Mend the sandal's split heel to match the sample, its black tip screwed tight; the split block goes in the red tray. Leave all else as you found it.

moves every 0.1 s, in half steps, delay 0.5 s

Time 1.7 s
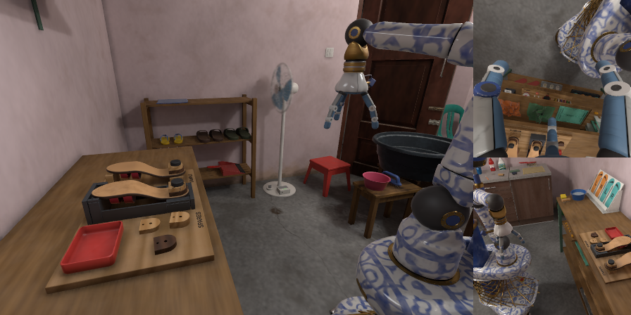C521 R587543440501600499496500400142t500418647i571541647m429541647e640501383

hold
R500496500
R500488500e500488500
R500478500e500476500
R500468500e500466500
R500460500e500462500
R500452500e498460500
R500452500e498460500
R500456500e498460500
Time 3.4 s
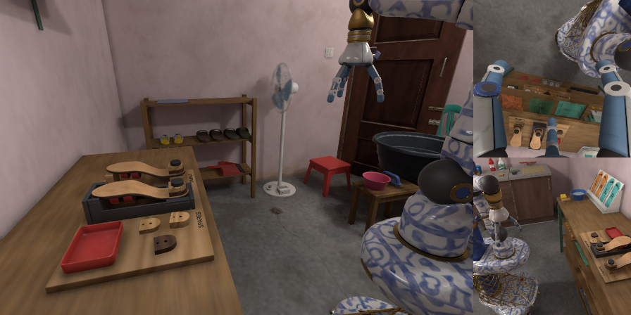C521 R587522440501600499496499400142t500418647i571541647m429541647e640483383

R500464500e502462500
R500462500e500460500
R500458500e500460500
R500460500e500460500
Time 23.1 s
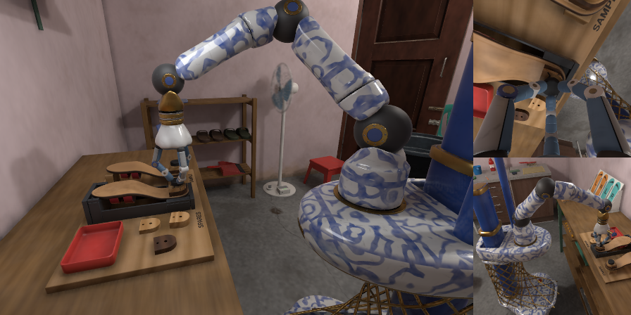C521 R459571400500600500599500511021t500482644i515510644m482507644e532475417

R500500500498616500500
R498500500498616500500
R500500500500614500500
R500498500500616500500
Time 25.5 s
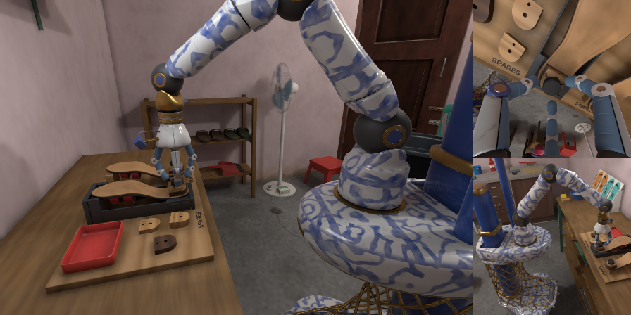C521 R459571400500600500481500598048t500467647i528516647m472516647e528468383

R500500500498616500500t500502500i498499500m502499500
R500502500498614500500t500506500i495497500m505497500
R502506500500608498500t500509501i498499501
R500504498500566498500t500504500i497498500e491512473
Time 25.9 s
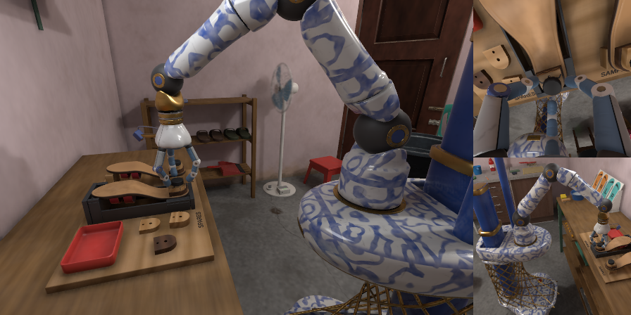C521 R459571400500600500564500577048t500467647i528516647m472516647e527469378

R500500500500522500500t500502500i496498500m504498500
Rt500498500i496498500m504498500
Rt500499500i496498500
R500500500500492500500t500512495i487493493m513493493
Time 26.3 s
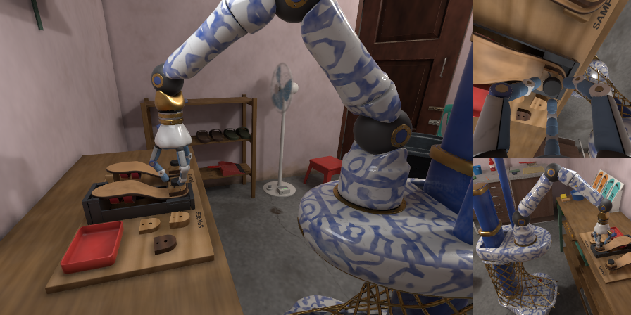C521 R459571400500600500600500497040t500471646i524514646m476514646e526470372

R500502500502450500500t500523490i476486485m524486485
R498504500502406500500t500525487i472483480m528484481
R500506500500388500500t500518491i480487488m520489488
R500506500500384500500t500513494i485489491m515491492
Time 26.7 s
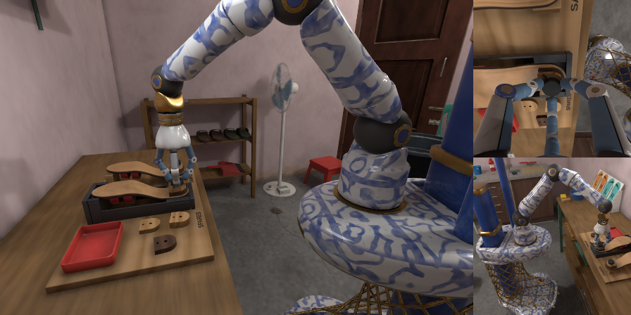C521 R459571400500600500595500468031t500475647i520512647m480512646e525472369

R500506500500382500500t500508497i487491493m512493493
R500506500500380500500t500504499i491493496m508495496
R500506500500382500500t500500501i497497499m503498499
R500506500502382500500t500499501i499498499m501499499
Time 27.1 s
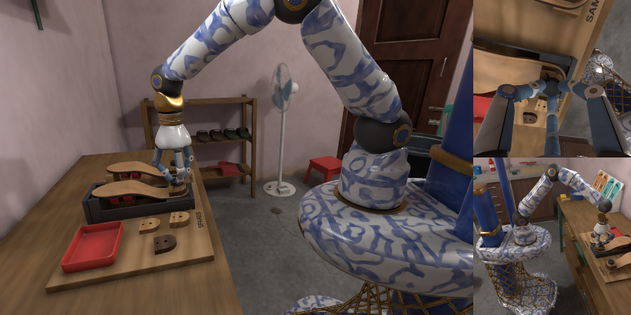C521 R459571400500600501600500505022t500480645i516511644m484509644e525471371

R500506500502384500500
R500506498502382498500
R500506500502382498500t500499501
R500506500500382500500t500500501i498497499m504499499
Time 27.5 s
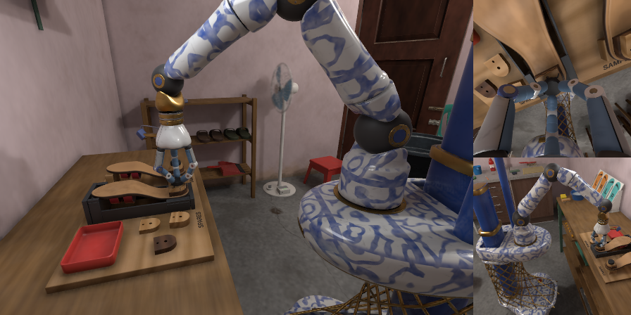C521 R459571400500600500559500581020t500483643i516511645m484509644e527469378

R500506500500382500500
R500506500502382500500
R500508500502382500500
R500508502500382500500
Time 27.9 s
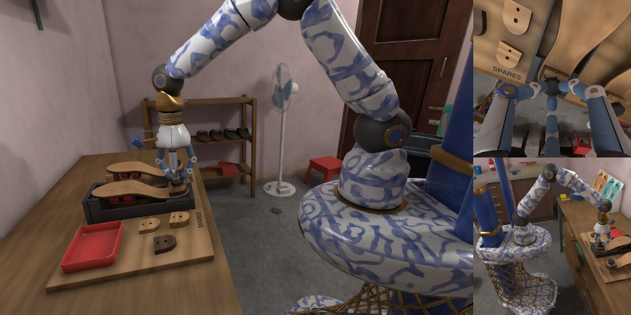C521 R459571400500600501474499597021t500483644i516511645m483509644e528468383

R500508502500382498500
R500508502502384500500m503498499
R500508500502382500500
R500506500500382500500
